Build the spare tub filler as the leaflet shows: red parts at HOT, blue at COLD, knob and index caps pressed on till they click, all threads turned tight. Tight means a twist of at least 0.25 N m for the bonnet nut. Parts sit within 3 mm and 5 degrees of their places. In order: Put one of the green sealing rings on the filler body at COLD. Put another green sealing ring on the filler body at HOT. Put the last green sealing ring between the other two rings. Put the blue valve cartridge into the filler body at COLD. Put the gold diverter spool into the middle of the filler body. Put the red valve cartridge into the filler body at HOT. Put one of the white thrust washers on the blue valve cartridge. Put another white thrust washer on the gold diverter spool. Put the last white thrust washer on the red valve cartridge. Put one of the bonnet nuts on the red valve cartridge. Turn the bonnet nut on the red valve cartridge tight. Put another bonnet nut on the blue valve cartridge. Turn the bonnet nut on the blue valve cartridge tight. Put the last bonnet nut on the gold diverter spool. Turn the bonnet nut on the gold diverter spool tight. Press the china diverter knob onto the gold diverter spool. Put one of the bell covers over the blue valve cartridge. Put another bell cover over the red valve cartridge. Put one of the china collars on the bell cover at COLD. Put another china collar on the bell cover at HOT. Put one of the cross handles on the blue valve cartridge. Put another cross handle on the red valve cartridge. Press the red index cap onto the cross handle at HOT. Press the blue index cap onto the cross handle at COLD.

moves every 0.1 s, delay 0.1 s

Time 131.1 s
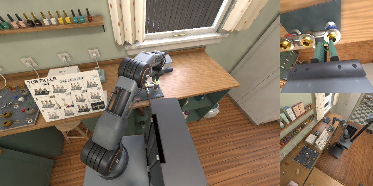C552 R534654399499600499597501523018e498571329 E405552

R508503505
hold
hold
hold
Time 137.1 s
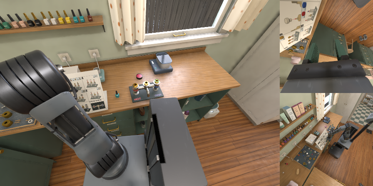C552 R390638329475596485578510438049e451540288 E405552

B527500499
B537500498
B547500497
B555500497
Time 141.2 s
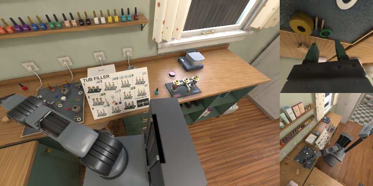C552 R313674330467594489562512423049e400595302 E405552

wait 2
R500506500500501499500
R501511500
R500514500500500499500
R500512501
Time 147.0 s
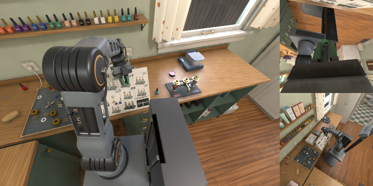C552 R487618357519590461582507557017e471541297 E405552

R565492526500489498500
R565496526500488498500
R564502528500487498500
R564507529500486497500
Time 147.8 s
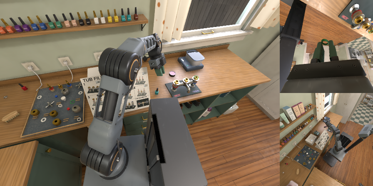C552 R540622380535589472554505584017e488555317 E405552

R552536531501479497500
R549539531501479497500
R548540530501479497500
R546540529501479497500
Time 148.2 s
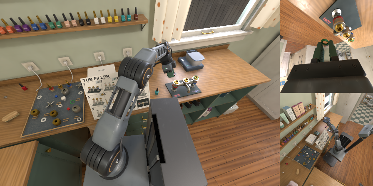C552 R561637393544588484527503596017e499569327 E405552

R539535525502482498500
R532528521502485498500
R523519515501489498500
R515513510501493499500
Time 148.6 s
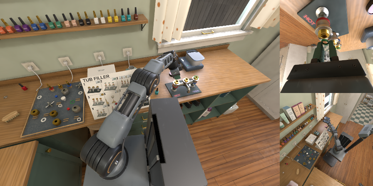C552 R575649401548588496505502600017e508588333 E405552

R507506505
hold
hold
R500500500
hold
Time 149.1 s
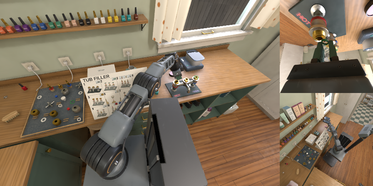C552 R579653404549587500499501600017e510594334 E405552

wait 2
R500502496
R500504491
R501504490
R501504492
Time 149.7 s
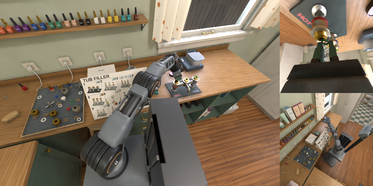C552 R579654402549587500499501600017e510591333 E405552

R500505496
R500505499
hold
hold
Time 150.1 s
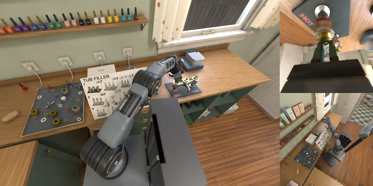C552 R580655400549587500499501600017e510589332 E405552

R500502500
R500500499499499500529
hold
hold
hold
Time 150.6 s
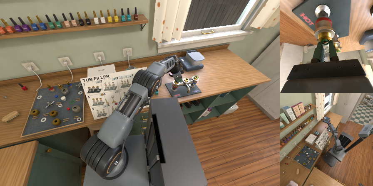C552 R580655400549587500498501600017e510589332 E405552

hold
hold
hold
hold
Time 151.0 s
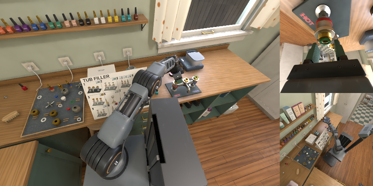C552 R580655400549587500498501600046e510589332 E405552

hold
hold
R495492499
R489483496500499501503
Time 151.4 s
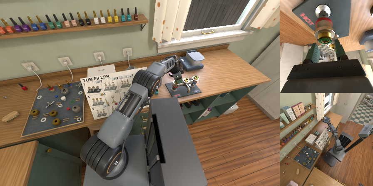C552 R580655400549587500498501600046e510589332 E405552

R478472492500498503500
R467465487500497505500
R458460484500496506500
R454458483500496506500
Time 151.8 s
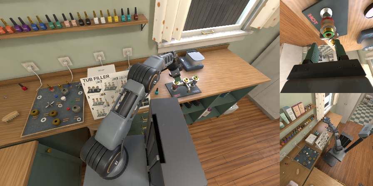C552 R571645397546589501495501600049e505575327 E405552

R454456483499496507500
R454456483499496507500
R453457482499496507500
R452458482498496507500
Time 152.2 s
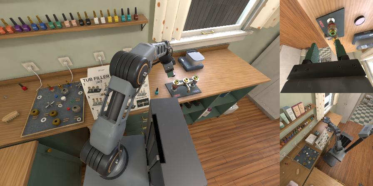C552 R551626390537593504489500599049e494556316 E405552

R449461481498496506500
R446466481499496506500
R444471481499497505500
R442476480499498505500
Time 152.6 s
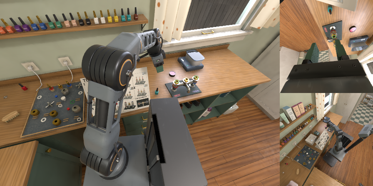C552 R530610382529596504483501599049e483545303 E405552

R439483480499498504500
R438488480499498503500
R438494481499498503500
R437499481499499503500
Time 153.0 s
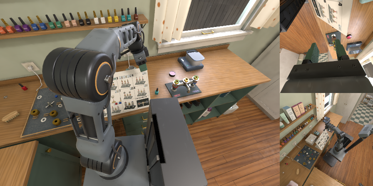C552 R508602375525597505480500598049e474539290 E405552

R437504481
R436507481499500501500
R436508481
R437508482
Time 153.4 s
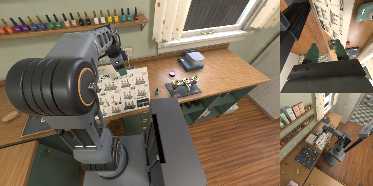C552 R478603366523597504479501598049e469537281 E405552

R437508482500499502500
R437508482
R437509481
R437509481499500501500
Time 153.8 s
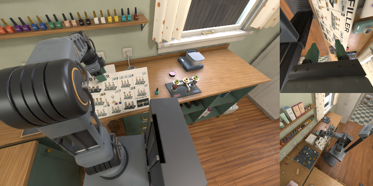C552 R452606358522597505478501597049e467536278 E405552

R436509482
R436509482
R436512484500499502500
R437516486
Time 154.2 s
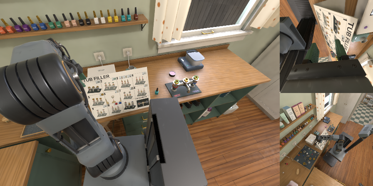C552 R428609351522597504478501597049e461537282 E405552

R439522491499499503500
R440529496499498503500
R445537504499498504500
R452544510499497505500
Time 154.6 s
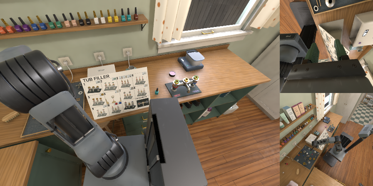C552 R402617346520598504476501597049e448541290 E405552

R462550518498497506500
R469554523498496506500
R476557528499496506500
R481557530499496507500
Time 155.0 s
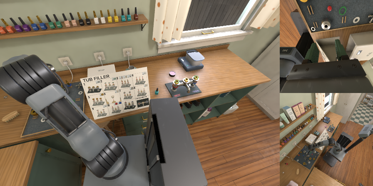C552 R383639353513599502471502596049e433552301 E405552

R484556530498496507500
R485555529498496506500
R488550524499497505500
R491541518500498504500
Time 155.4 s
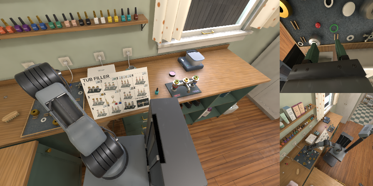C552 R376663365505600499466502594049e424568314 E405552

R495529511
R497520505
R498510502500500501500
hold
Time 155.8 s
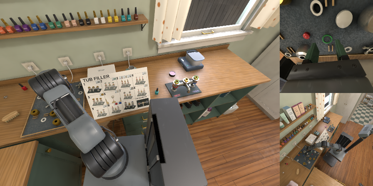C552 R373676370501600499464501593049e421578320 E405552

hold
hold
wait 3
R500509500
R500517501
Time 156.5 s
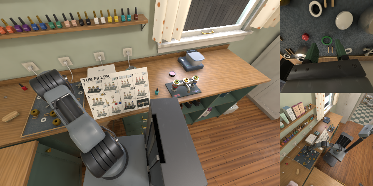C552 R373677370501600499464501593049e421579320 E405552

R500519501
R500514501
R500508500
R500503500
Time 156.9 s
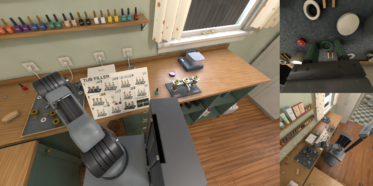C552 R373684371501600499464501593049e419583321 E405552

hold
R500501499500500500467
hold
hold
hold
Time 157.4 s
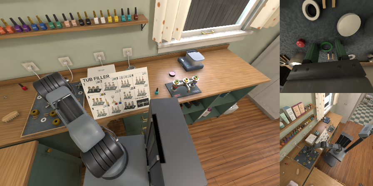C552 R373684371500600499464501593049e419583321 E405552

hold
hold
hold
R500501500
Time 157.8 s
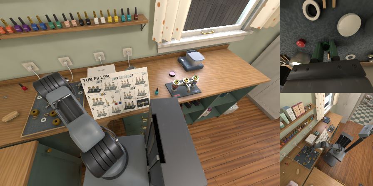C552 R373684371500600499464501593018e419583322 E405552

R500501500500500500497
hold
hold
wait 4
R501491500
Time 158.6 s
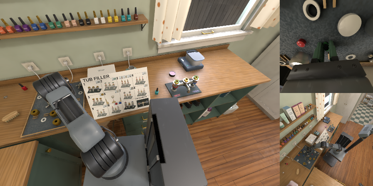C552 R373684370500600499464501593017e419583322 E405552

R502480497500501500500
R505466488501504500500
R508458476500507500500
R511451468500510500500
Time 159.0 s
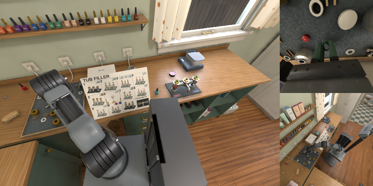C552 R374676368500600500466501594017e421576319 E405552

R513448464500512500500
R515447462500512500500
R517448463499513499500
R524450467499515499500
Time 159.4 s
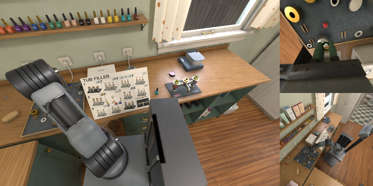C552 R379655354500600500482500598020e430557306 E405552

R533452472499518500500
R544457480499521500500
R552465490500523499500
R558474499500523499500
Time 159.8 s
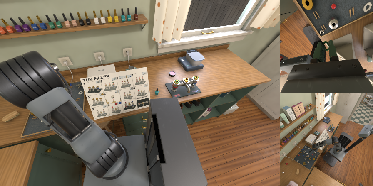C552 R393635342500600500507500600017e446543292 E405552

R562481506499524500500
R564488512499524500500
R564493517500523499500
R563495519500522499500
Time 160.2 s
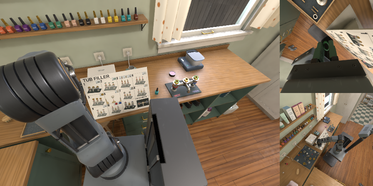C552 R418626343499600499541501591017e461537282 E405552

R563495519500522499500
R563496519500522499500
R560496518500521499500
R552496515500519499500
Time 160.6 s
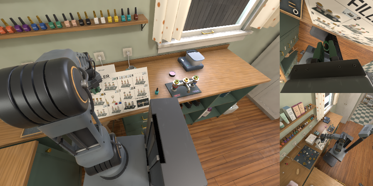C552 R444624351499600499568501574017e467536278 E405552

R542497513500515499500
R530498509500510499500
R519499506500507499500
R509499503
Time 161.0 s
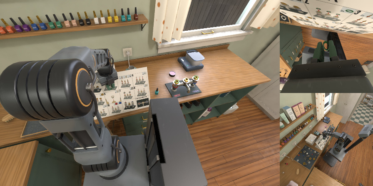C552 R462623356499600499582502557017e469536280 E405552

hold
hold
hold
B497500500
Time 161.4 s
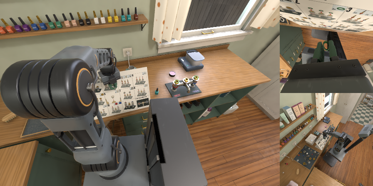C552 R465623356500600499584501554017e469537280 E405552

B489500500
B477500500
B464500500
B453500501
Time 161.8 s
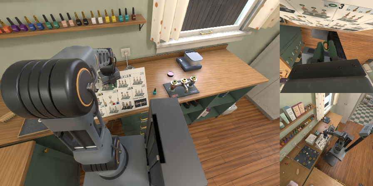C552 R465623356500600499584501554017e467537280 E405552

R502500500 B445500501
B439500501
B435500502
B435500502
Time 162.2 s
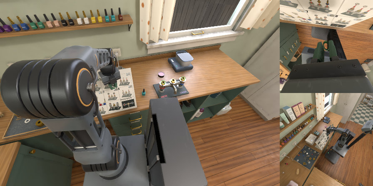C552 R465623356500600499584501554017e466537280 E405552

B437500502
B441500501
B448500501
B457500501
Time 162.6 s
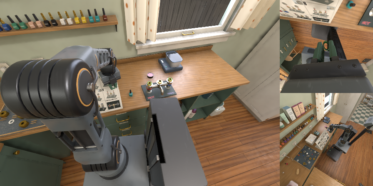C552 R465623356500600499584501554017e466537280 E405552

B468500501
B481500501
hold
hold
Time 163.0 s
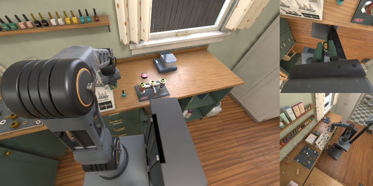C552 R465623356499600499584501554017e468536280 E405552

hold
hold
hold
hold
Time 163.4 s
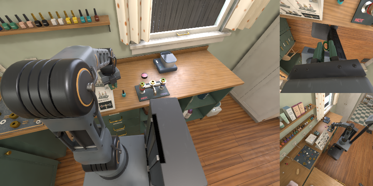C552 R465623356500600499584501554017e469537280 E405552

R507504505
R517508511500501500500
R529514519500502500500
R538519525500502500500
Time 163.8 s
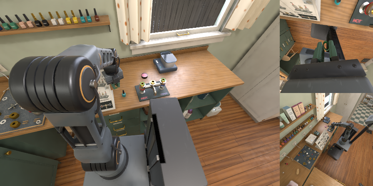C552 R470625359500600499584501554017e469537283 E405552

R545522530500502500500
R548524533501503500500
R549525534501503499500
R550524534500503499500
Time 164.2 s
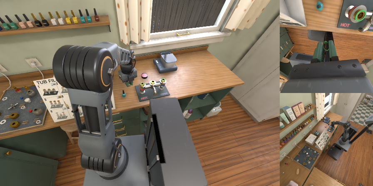C552 R489635372499600499586502550017e474541298 E405552

R550524534500503499500
R550524534501504500500
R549524533501503500500
R547523532501503499500
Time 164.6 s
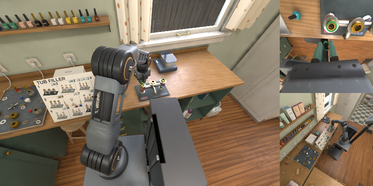C552 R510645386499600499589502546017e484552315 E405552

R541520528501503499500
R533516523
R523511517501501499500
R515507511
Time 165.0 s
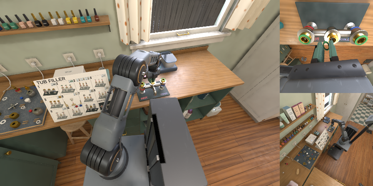C552 R526653397499600499590501543017e494566327 E405552

R507503505
R502500501500501500500
hold
R499500500500500500500
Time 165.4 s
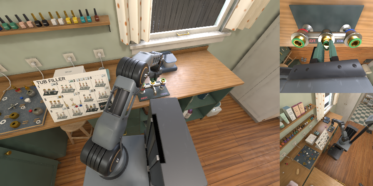C552 R529654399499600499591501542017e496570329 E405552

hold
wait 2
R500504501
R500507501
R500508501
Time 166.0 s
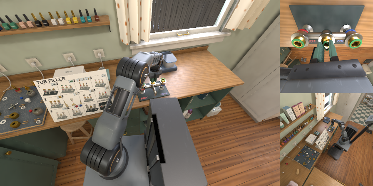C552 R529656399499600499591501542017e496571329 E405552

R500506501
hold
hold
R500502500
R500500500500500500529
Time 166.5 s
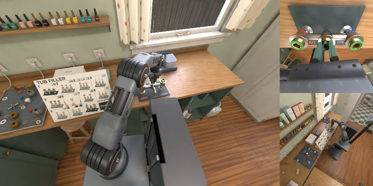C552 R529657400499600499591501542017e497572330 E405552

hold
hold
hold
hold
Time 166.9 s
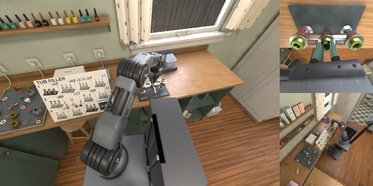C552 R529657399499600499591501542026e497572330 E405552

hold
hold
hold
hold
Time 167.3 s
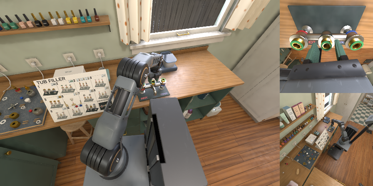C552 R529657399499600499591501542046e497572330 E405552

hold
R496493500
R490485501500500500481
R477476502500501500500
